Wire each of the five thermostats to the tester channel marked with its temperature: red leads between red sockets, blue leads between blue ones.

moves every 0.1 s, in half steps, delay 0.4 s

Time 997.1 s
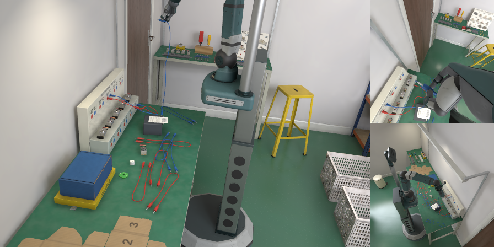C528 R478602744451581467525549583001t519533608i519553610m507546563e563541674

R566604542499520498500t500515490i505480484
R561618542499520498500t500517488i505478482
R551630541499516498500t501520486i506476479
R539634537499514498500t502522484i507475476
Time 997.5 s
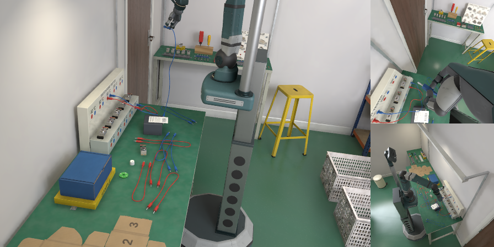C528 R486613749448581471532550581001t519533608i519553610m507546563e564541673

R524638532496510498500t502525482i507473474
R513640525t502526480i507472472
R491638512499498498500
R467632497499492498500
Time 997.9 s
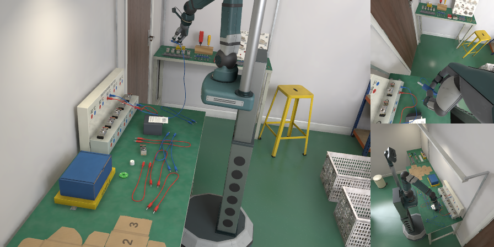C528 R497637757446581477542550575001t519533608i519553610m507546563e560541679

R440622479499484498500
R420610465499478498500
R407600456499474498500
R402594452499474498500
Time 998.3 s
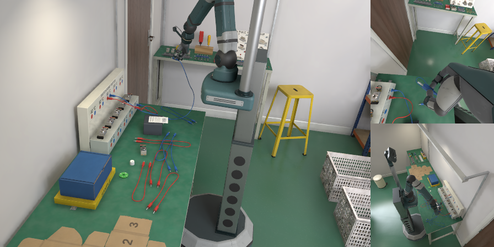C528 R499665761446581477546551573001t519534608i519553610m507546563e549546697

R398592450499474498500
R397592448499474498500
R397594448499476498500
R399594447499476498500
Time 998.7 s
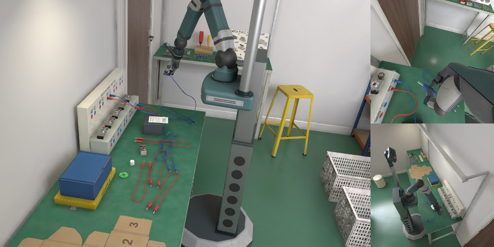C528 R485688755451581468536552578000t519534608i519553610m507546563e533556711

R403598450500478500500
R413602455500482500500
R440604467500488500500
R466602479500492500500
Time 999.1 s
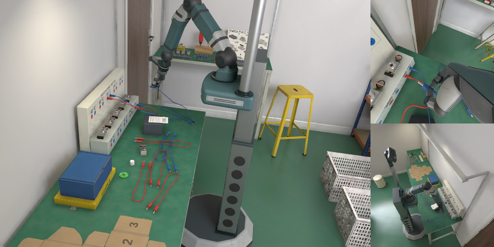C528 R466707745459581459522553582000t519534608i519553610m507546563e514571716

R488588489
R499574494
R502558499
R503546501t501522484i506474476m500500499
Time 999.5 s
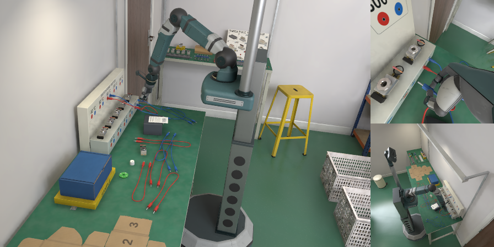C528 R449728736465581453512553584000t519534608i519553610m507546563e499590716

R503526501t501518487i506476480m500500498
R503510501t500514490i505480484
Rt500511492i504482486
hold
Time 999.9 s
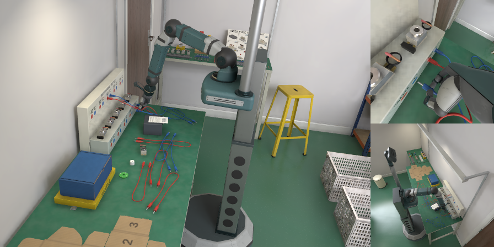C528 R448743735466581453511553584000t519534608i519553610m507546563e494604717

hold
Rm500500501
hold
hold
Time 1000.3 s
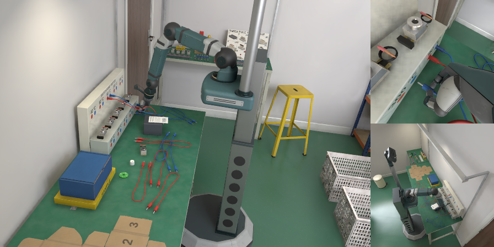C528 R449747735466581453511553584001t519534608i519553610m507546561e493607718

hold
R493498500501500502500
R485498502502500503500
R480498503502498503500
R482500502
R485500502
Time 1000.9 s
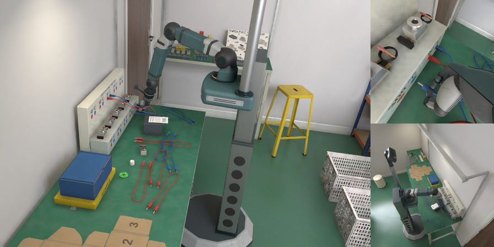C528 R449747735466581453511553584001t519533608i519553610m507546562e493607718

R485500502
hold
Rt500515490i504480484m500499501
R496500500t500517489i505478482
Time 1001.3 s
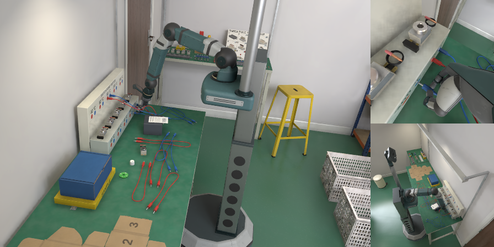C528 R445747735465581454509552585001t519533608i519553610m507546562e492608717

Rt501520486i506476479
Rt501522484i506475476
Rt501519488i505479482
Rt500507496i501492495
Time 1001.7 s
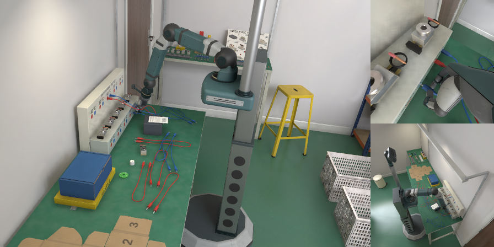C528 R443747735465581453509553585001t518533608i519553610m507545562e492608717

Rt500499500i500501500
Rt500496500i500503500
Rt500494500i500505500
Rt499491500i499512498m500499505
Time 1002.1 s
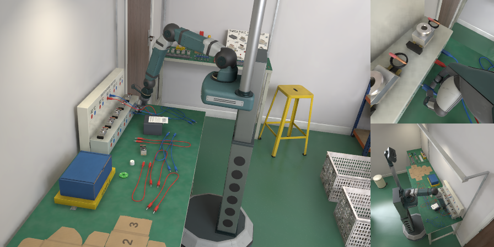C528 R443747736465581453509553585001t518533608i519553610m507545563e492609717

Rt499496499i499510498m500498507
Rt499503499i499505498m500499509
R503500498t500505499
R514504492498502497500m499501505
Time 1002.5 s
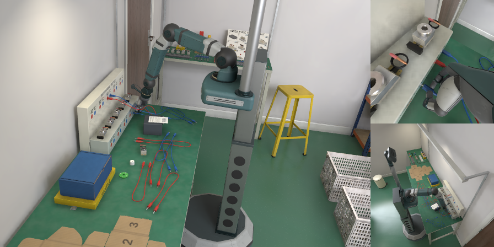C528 R443747736465581453509553585005t518530608i519556610m507545563e492609717

R523506488497504495500i500499500
R520506490t500501500
R507502496499500498500m500500501
hold
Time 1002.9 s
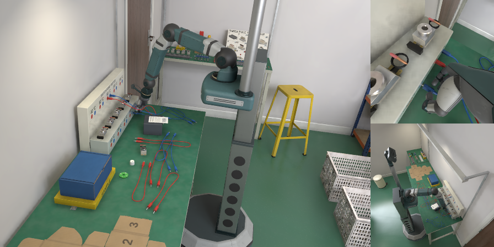C528 R443747735465581453509553585010t517529607i518564608m507543571e492609717

R500500500
hold
hold
Rt500504500i501495500
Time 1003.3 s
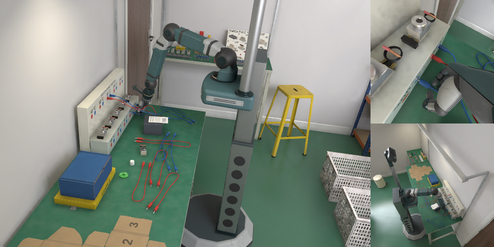C528 R446748734466581453511554584008t517530607i518564608m506543574e492608717

hold
R499498498i500495500
Rt500502500i500495500
Rt500502500i500495500
Rt500497500i501494500
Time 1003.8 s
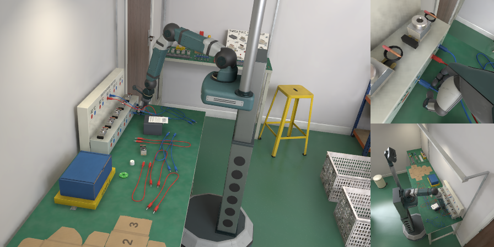C528 R446748734466581452511554584006t517532607i518562608m506543574e492608717

Ri501494499
Rt500501499i500498499
R494500501t501509496i501494495m500500498
R484498501500498500500t502515493i503489492m500500497
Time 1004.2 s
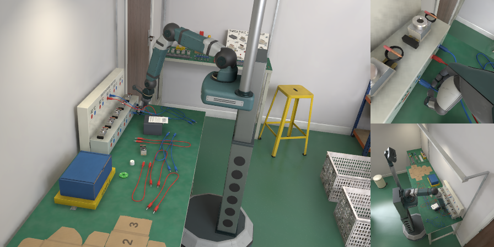C528 R446747733466581452511554583000t517535607i518556608m506543574e492608717

R475498501t502515492i503487492m500500497
R469496503t502515492i503486491m500500497
R468496506501498502500t503515492m500500497
Ri503484490m500500497
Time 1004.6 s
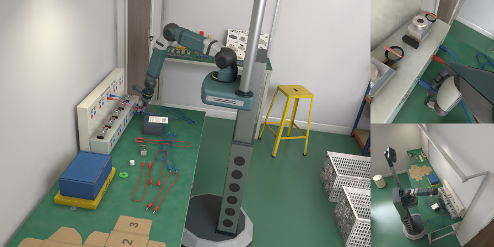C528 R446747733466581452511554583000t517536605i519553607m506543573e492608717

Rm500500497
Rm500500497
R481494507i504483489m500500497
R487494506
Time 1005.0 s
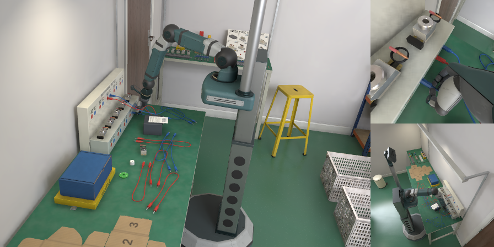C528 R444748733467581451511554583000t516539604i519553607m506544569e491610716

R491494505t504513493m500500497
R497496507501500502500
R500494507
R498494508500500500500t503513494i504485488m500501499
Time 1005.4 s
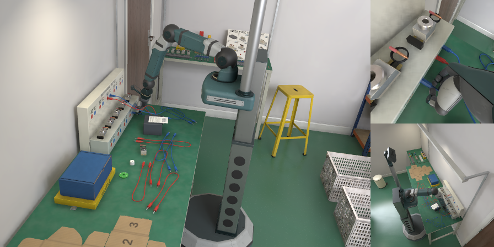C528 R444748733466581452511554583000t516540604i519553608m506544566e491610716

Rt502515492i503485488
hold
Ri504485488m500501500
Rt502512493i503488490m500500501
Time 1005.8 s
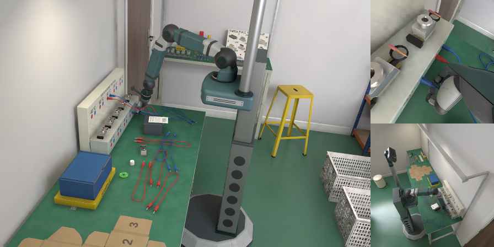C528 R444748733466581452511554583000t518541604i519549607m506544563e491609716

Rt501501500i500500496m500500502
Rt500490501i498513499m500499506
Rt500486503i498516499m500499510
Rt500484503i498516500
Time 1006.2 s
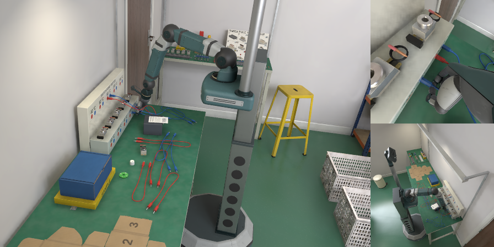C528 R444748733467581452511554583000t517541605i519550608m506545563e491609716

Rt500491501i499509500
Rt500498499i500502500m500500502
Rt500501499
R502500499
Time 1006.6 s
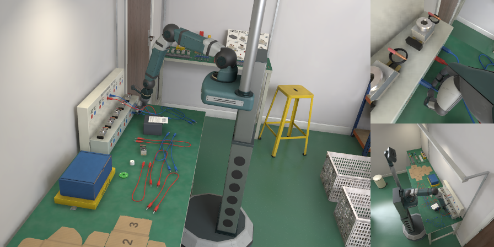C528 R444747734466581452511554583006t517532606i518562607m506543570e492609716

R506500499
R506500499
hold
hold
R503498501
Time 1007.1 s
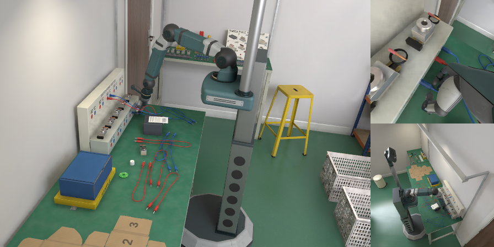C528 R444747734466581452511554583013t517527607i518567607m506543574e492609716

R511494503500502500500
R521490503500504500500
R526486505500504500500
R528482504500504500500
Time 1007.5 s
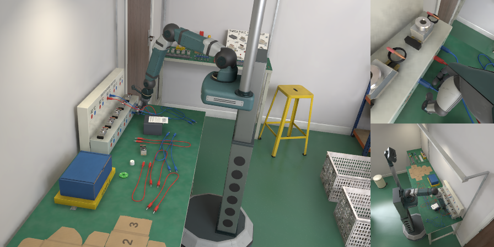C528 R445747734466581452511554583013t517527607i518567607m506543574e492609716

R532472502500504500500
R537462498500504500500
R537452496
R535454495500502500500
